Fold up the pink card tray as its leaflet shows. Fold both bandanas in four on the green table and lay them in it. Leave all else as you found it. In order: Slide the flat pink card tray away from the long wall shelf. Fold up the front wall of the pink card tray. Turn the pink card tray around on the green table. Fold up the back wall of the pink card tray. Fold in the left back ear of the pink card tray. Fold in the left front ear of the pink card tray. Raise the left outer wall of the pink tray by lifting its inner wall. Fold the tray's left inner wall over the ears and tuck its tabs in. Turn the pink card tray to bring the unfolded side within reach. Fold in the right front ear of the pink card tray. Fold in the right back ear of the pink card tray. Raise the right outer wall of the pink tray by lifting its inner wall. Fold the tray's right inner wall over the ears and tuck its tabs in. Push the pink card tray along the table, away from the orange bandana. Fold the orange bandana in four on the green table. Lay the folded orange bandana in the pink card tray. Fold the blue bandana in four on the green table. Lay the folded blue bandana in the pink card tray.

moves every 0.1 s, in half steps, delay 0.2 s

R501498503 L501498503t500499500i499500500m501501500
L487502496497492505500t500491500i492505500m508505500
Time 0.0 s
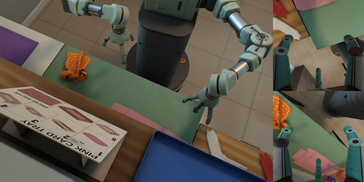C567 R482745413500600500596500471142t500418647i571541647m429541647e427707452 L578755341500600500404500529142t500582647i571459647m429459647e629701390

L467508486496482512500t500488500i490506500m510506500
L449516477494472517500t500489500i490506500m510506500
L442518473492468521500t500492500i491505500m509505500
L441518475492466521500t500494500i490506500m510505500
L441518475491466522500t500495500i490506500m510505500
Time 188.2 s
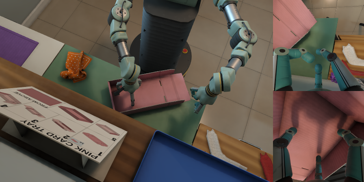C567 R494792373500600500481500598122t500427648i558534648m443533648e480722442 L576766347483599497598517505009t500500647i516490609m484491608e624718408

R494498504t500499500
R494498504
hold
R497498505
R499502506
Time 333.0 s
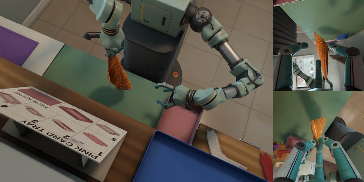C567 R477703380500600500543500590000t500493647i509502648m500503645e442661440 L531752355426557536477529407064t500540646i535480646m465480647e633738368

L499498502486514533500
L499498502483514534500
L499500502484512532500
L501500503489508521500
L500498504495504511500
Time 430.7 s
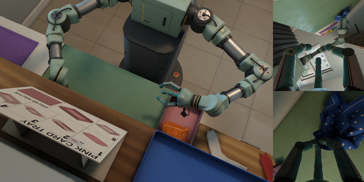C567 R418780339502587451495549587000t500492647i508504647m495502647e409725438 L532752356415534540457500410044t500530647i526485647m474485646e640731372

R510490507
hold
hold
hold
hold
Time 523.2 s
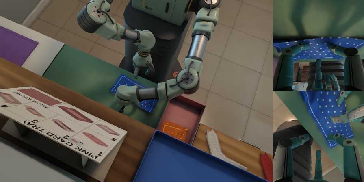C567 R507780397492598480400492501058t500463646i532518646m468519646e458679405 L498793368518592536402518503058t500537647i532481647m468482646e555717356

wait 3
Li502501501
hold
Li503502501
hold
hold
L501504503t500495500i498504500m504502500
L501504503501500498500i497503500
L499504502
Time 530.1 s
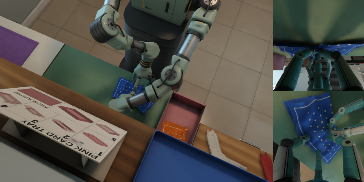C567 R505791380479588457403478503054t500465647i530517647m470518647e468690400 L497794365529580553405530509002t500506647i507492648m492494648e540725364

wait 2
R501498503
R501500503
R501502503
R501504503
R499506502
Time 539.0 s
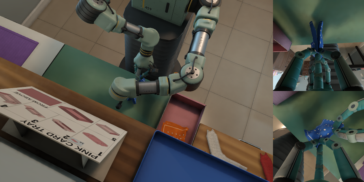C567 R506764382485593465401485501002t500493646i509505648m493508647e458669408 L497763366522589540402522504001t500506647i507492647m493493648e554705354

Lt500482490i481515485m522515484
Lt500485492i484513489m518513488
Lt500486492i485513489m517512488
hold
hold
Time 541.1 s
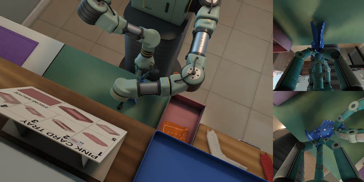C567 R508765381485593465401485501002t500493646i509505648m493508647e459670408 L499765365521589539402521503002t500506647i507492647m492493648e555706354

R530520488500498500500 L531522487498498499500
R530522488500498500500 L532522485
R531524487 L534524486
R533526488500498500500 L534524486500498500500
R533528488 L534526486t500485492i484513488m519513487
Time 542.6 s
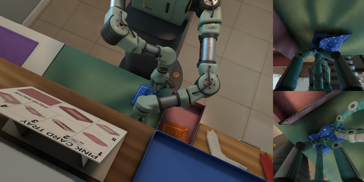C567 R529786372486593465401484497002t500493646i509505648m493508647e479691399 L521785355519590540402521499002t500506647i507492647m492493648e575720352

R518526496 L517526493
R515524496499498497500 L516524495
R510516498 L511514496
hold
R501498503500500500500
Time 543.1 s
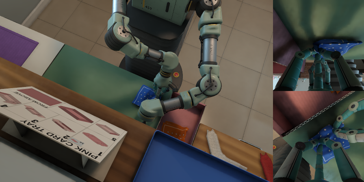C567 R533792370487593464401485495002t500493646i509505648m493508647e482700399 L525792353519589541402521498002t500506647i507492647m492493648e578725353

Lt500483490i482514486m520514485
Lt500481488i479516483m523516482
R498494504 L498494504t500477486i475518479m527518478
R492480507 L491480504t500475484i473520476m530519475
R484464510 L485464508t500473482i470521473m532521471
R478450513 L479448512
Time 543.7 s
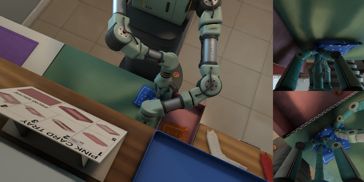C567 R534792369487593464401485495002t500493646i509505648m493508647e482701399 L525792352519589540402521498002t500506647i507492647m493493648e579725354

R475442514 L475440514497500501500
R473436513 L473432513
R472430511503500499500 L472428511496500503500
R473426509 L473426509496500503500
R474424507 L473424509495500502500
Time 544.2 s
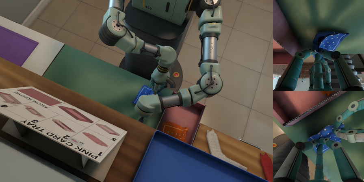C567 R528781371488593464401485495002t500493646i509505648m493508647e476692399 L521781354518590539402521498001t500506647i507492647m493493648e577719352

R477424506 L474420507
R479422505503500499500 L478418504495500502500
R481422502 L481420502495500502500
R484424501503500499500 L485422499495500502500
R487428498503500499500 L487424498
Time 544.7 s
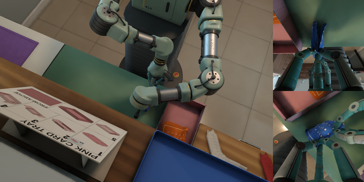C567 R523764372488593466401486495002t500493646i509505648m493508647e469679402 L515764355517592536402519497001t500506647i507492647m493493648e573707351

R492430498504500497500 L492428498497500501500
R494436499 L494434499497500501500
R496444500503500499500 L496442500e491454504
R497464501 L497462501
R498482504
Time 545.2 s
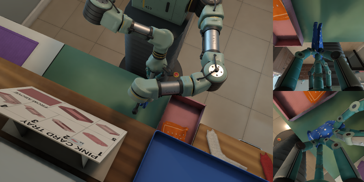C567 R521749371490594468401487494002t500493646i509505648m493508647e464669406 L513748354516593534402518497001t500506647i507492647m493493648e572695350

L499492502
hold
hold
hold
R500498504
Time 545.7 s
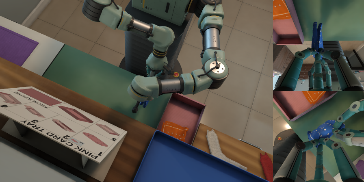C567 R521745371489594468401487494002t500493646i509505648m493508647e463666408 L513745354516593534402518497001t500506647i507492647m493493648e572691351

hold
B500502500
B500510500
B500521500
B499533500
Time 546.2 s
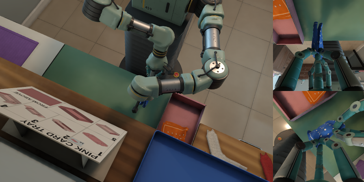C567 R521745371490594468401487494002t500493646i509505648m493508647e464666408 L513745354516593534402518497001t500506647i507492647m493493648e572691351

R513500497502500501500 B499543500
B499551500
R506498501 B499556500
B498558500
B498557500
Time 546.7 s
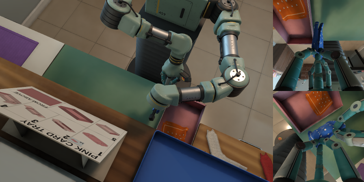C567 R544746360490594469401487494002t500493646i509505648m493508647e487666397 L536745343516593534402518497001t500506647i507492647m493493648e595691340

B499554501
L496496504 B499549501
B499541500
B499531500
B500520500
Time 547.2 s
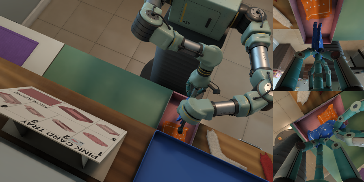C567 R568746349489594469401487494002t500493646i509505648m493508647e508666387 L560745332516593534402518496001t500506647i507492647m493493648e616691330

hold
hold
hold
hold
L507498499499500502500
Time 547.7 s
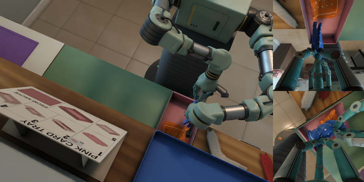C567 R573746346490594469401487494002t500493646i509505648m493508647e515666383 L565745329516593534402518496001t500506647i507492647m493493648e624691326

hold
hold
hold
hold
L498496504
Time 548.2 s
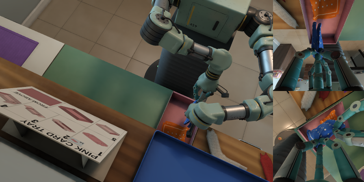C567 R574746346489594469401487494002t500493646i509505648m493508647e516666383 L566745329515593534402518496001t500506647i507492647m493493648e625691326

hold
R501498503
hold
L498498504
hold
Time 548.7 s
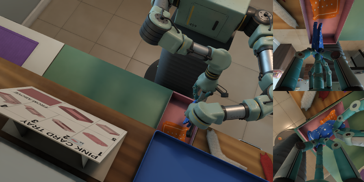C567 R574746346490594469401487494002t500493646i509505648m493508647e516666383 L566745329515593534402518497001t500506647i507492647m493493648e625691326

hold
hold
hold
hold
Lt500476484i473520476m530520475
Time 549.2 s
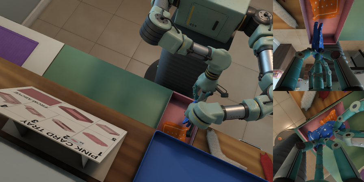C567 R573746346490594469401487494002t500493646i509505648m493508647e516666383 L566745329516593534402518497001t500506647i507492647m493493648e625691326

Lt500481489i480516484m523516483
Lt500486492i486513489m517512488
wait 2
R506502501 L506502501
R513510500 L513508500500500500500
R519516498 L521516499
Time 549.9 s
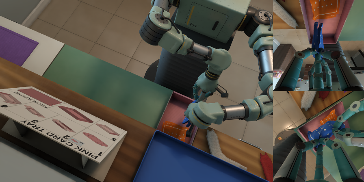C567 R573746346490594469401487494002t500493646i509505648m493508647e516666383 L566745329516593534402518497002t500506647i507492647m492493648e625691326

R521520499 L521520499
R518522500 L519524498
R515526501501500498500 L513524500501500498500
R513528500 L513528500
R511532501503500499500 L511532501
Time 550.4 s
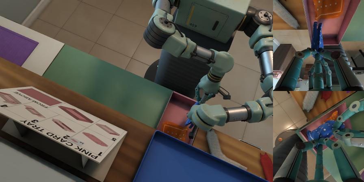C567 R577750345489594469401487494002t500493646i509505648m493508647e520669381 L570749328515593534402518497002t500506647i507492647m493493648e629694325

R513534502 L512534499
R513536500 L513536500502500501500
R512536499 L513536500
R508536502501500498500 L509536500
R499534506 L498534504501500498500
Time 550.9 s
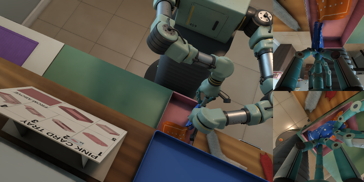C567 R580758344490595470401488494002t500493646i509505648m493508647e524675378 L573757328516592535402518497002t500506647i507492647m493493648e631700325

R487532509 L487532509
R476530512501500498500 L474528512501500498500
R468526515503500499500 L469526513
R465524516503500499500 L466524514
R465524516503500499500 L468524515503500499500
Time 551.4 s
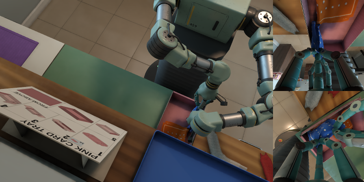C567 R580766345491595471401488494002t500493646i509505648m493508647e523681377 L572766329517592536402519497002t500506647i507492647m493493648e630707325

R468524515 L466524514
R468524515503500499500 L466524514
R468526515503500499500 L467524512
R469526513504500497500 L469526513501500498500
R470526512 L470526510
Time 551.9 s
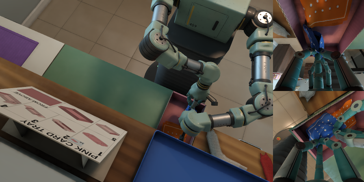C567 R572772348491596473401489493002t500493646i509505648m493508647e516684377 L564772331517591538402520497002t500506647i507492647m493493648e622711326

R472528511503500499500 L472528511503500499500
R472528511503500499500 L473528509
R475528510 L475526510
R475528510 L475526510500500500500
R477526511501500498500 L477526511501500498500
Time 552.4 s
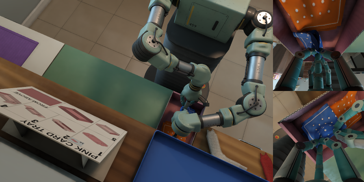C567 R565779350492596475401490493002t500493646i509505648m493508647e510689378 L557779333518590540402521498002t500506647i507492647m492493648e614717329

R479526512 L479526510
R481526511 L482526509
R484526510 L483524507
R487524509502500501500 L485524508
R487524509 L487522507
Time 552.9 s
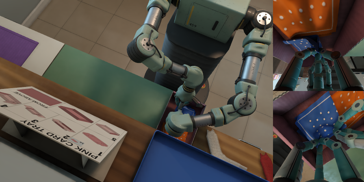C567 R560786351493597476401491493002t500493646i509505648m493508647e505694380 L552786335519589540402522498002t500506647i507492647m493493648e608721331

R489520508 L489520508
R493512505 L493512505
R497504505
L501498503
hold
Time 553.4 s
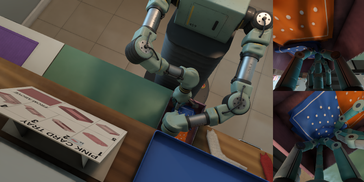C567 R557791353493597476401491493002t500493646i509505648m493508647e503697380 L549791336519590540402522498002t500506647i507492647m492493648e605725333

Lt500485492i484514488m519513487
Lt500486492i485513489m517512488
R499498502501500503500 L499498502501500503500
R499498502503500508500 L499498502504500509500
R499498502506500514500 L499498502508500515500
R499498502509500518500 L499496502510500521500
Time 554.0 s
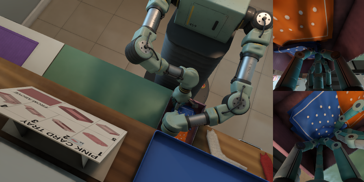C567 R557791353493597476401491493002t500493646i509505648m493508647e503697380 L549791336518590540402521498002t500506647i507492647m492493648e605725333

R496498503512500521500 L496496503509500522500
R493498505512500524500 L494496504511500523500
R492498507511500523500 L491496504511500523500
R492496507510500521500 L491498504510500521500
R493496505509500518500 L493498505507500517500
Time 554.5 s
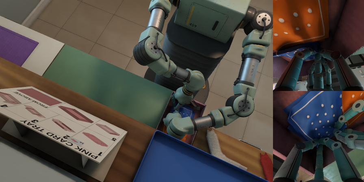C567 R556792353479596483403477492002t500493646i509505648m493508647e513695377 L548791336505588547400506499002t500506647i507492647m492493648e611729333

R495496506506500514500e521510495 L495496506506500514500
R497498505504500509500 L496496504504500511500e504520506
R497498505 L498496504502500505500
hold
hold
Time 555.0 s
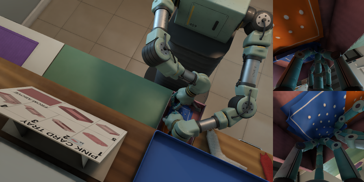C567 R554791354466593489407465490002t500493646i509505648m493508647e520694375 L546791337494585552400493499002t500506647i507492647m492493648e615734333

hold
hold
R504484500496500494500 L505486498496500494500
R510472498493500487500 L511474496494498486500
R513462496491500482500 L514462494491498482500t500485492i484514488m519513487
R518460496492498480500 L518458496490498479500t500482490i481515485m522515484
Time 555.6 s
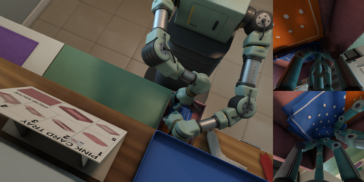C567 R554790354467594488406466490002t500493646i509505648m493508647e519694375 L547790337495586551400495499002t500506647i507492647m493493648e615734333

R519456494491498482500 L521454493491498482500t500480488i478517483m525517481
R523454494490498484500 L524454492490498484500t500477485i475518479m527518477
R528454494489498486500 L529452492489498486500t500475483i473520476m530520474
R530454493491498487500 L530452493489500486500t500473482i470521473m532521471
R531454491491498487500 L532452489491500487500
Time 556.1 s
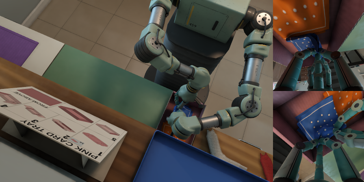C567 R559781352481596481403479491002t500493646i509505648m493508647e513689378 L552781335506589545400508497002t500506647i507492647m493493648e615725330

R531452491491498487500 L532452489491498487500
R531454491491498487500 L533454488491498487500
R532456489491498487500 L535454488491498487500
R532458489493498487500 L536456487492498485500
R532458489493498487500 L535458488494496486500
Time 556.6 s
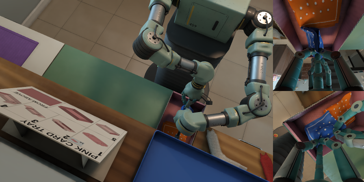C567 R567771349491596474401488490002t500493646i509505648m493508647e511685379 L560771332515591539402518495001t500506647i507492647m493493648e618714327

R531462491494498486500 L533462488493496487500
R530468490492498485500 L533466488493498487500
R530478490492498485500 L530476488492500485500
R528486489492498485500 L528486489493500483500
R519494494495500488500 L517492493495500488500
